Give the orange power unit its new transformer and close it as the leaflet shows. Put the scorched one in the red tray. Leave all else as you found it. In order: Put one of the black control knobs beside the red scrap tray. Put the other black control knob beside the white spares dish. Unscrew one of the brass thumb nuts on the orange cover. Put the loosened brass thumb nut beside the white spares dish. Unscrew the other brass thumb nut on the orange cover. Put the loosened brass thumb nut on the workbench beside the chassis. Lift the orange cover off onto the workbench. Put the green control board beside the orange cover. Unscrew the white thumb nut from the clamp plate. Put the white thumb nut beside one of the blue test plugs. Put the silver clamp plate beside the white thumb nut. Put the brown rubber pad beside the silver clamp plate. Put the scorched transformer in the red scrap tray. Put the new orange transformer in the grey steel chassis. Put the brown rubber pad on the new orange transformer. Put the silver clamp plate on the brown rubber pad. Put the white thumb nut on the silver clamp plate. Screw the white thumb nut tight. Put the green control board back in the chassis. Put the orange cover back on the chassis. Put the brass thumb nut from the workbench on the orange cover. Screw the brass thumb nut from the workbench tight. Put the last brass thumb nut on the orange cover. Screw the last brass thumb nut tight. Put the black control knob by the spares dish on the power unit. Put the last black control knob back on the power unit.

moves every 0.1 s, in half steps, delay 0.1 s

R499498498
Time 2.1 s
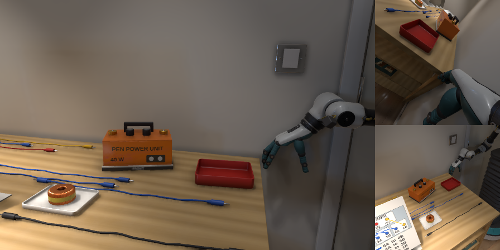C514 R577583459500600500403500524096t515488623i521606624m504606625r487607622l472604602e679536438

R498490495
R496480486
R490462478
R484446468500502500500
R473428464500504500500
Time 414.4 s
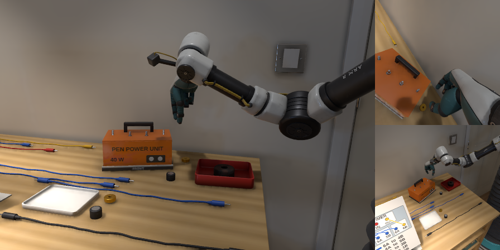C514 R494548462499600500474500597020t515522624i515571625m506543574r490540566l478539559e573535427

R516588496498490500500t501500500i500499500
R506562497500494500500t500505499i500495499
R502530498t500499501i499502501m500500501
R502510498t500506499i500495499m500500499r500500499l501500499
Rt500498501i500502501m500500501r500499500l501500500
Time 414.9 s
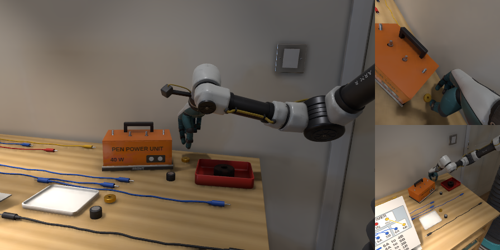C514 R499566461500600500467500594015t515526624i515568625m506543574r490541566l478539559e586538429

Rt500498500
hold
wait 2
R500496498
hold
hold
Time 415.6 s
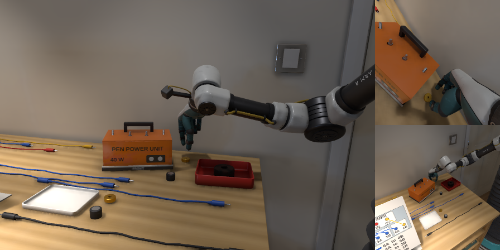C514 R499567461500600500467500594018t515524624i516570626m506543574r490540566l479539559e586539429

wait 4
R500516498
R502534498
R502546498
R502540498
R502532498
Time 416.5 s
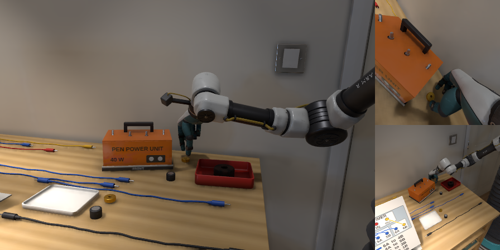C514 R499573461500600500467500594018t515524624i516570626m506543574r490540566l479539559e586541427

R502522498
R502512498
hold
hold
hold
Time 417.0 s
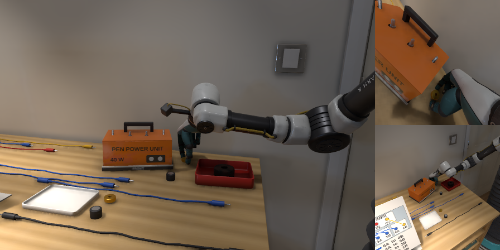C514 R499578461500600500467500594018t515524624i516570626m506543574r490540566l479539559e587544424

Rt500511500i500488500
Rt500504500i500495499m500500499
Rt501509498i501489497m500500497r500501498l500500498
Rt501512497i502487496r500500497
Ri501489497m500500497r500500497l501500497
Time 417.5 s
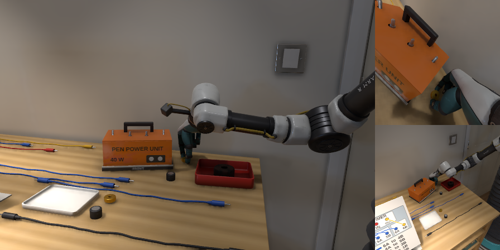C514 R499578461500600500467500594011t515528624i516564625m506543573r490540565l479539558e587544424

Rt501512497m500500497r500500497
Rm500500497r500500497l501500498
Rm500500497r500500497l500500498
hold
R502494498m500500497r500500497l500500498
R502482498
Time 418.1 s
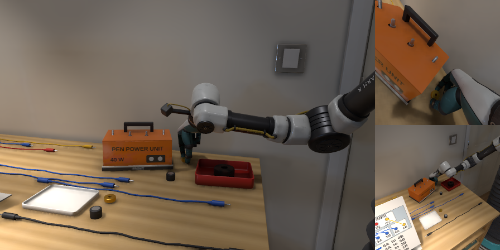C514 R499578461500600500467500594010t515529624i515564625m506544568r491540560l479539554e587544424

R500466498m500500497r499501498l500501498
R500448498500496500500
R498432498500492500500m500501498r500501499l500501499
R486410498500474500500
R471394496500452500500m500501499r500501499l500501499
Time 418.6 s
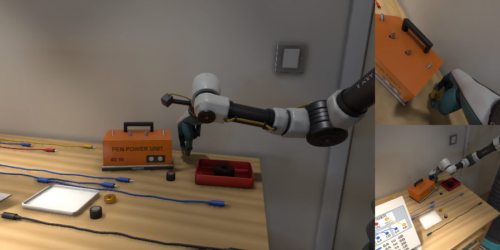C514 R499570461500600500465500594010t515529624i515564625m506544564r490541558l479540552e587540428

R457392494502428500500
R449406493500410500500
R442430492500404500500r499501499
R443450494498408500500
R453472495498428502500
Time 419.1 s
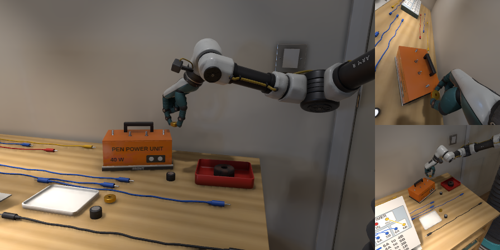C514 R489548460501600500419501558011t515529624i515564625m506545563r490542556l478541551e587521442

R469486494500452502500
R485494496500476502500
hold
hold
R502496498500500502500
